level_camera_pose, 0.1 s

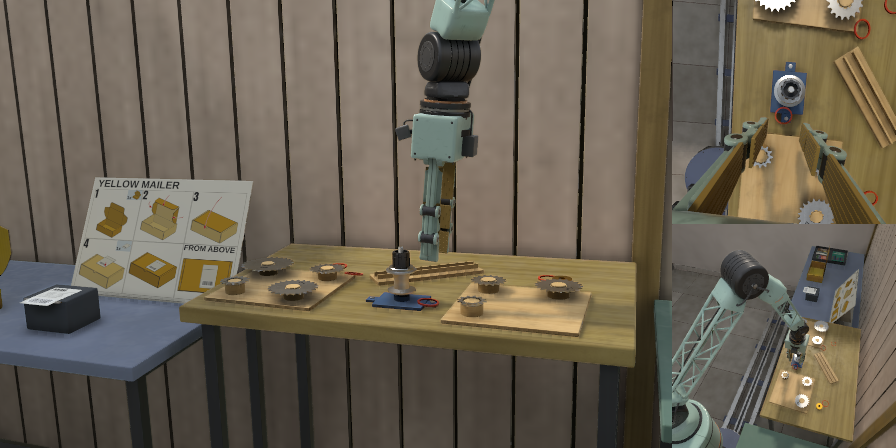R 171 340 1377, -8 100 3, 41 0 91, 55. Base. Camera 463, -1 21 98, 100 4 0
R543585594492600503541500591055 B500500500

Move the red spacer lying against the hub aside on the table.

R542594594492600503543500590055
